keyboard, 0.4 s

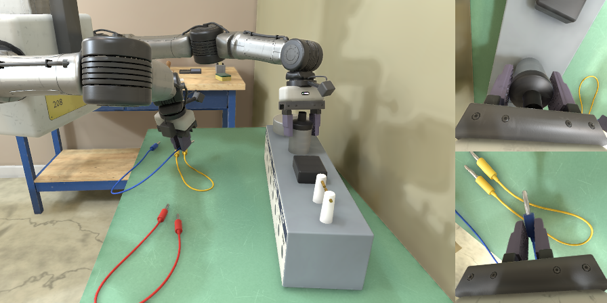R -122 347 887, 16 94 30, 88 0 -47, 14. L 178 265 766, 3 97 -26, -99 0 -14, 52. Base. Camera 1253, 1 39 92, 100 -1 0

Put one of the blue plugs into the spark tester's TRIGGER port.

R> d37 r6 s59 e16 x14 L> x10
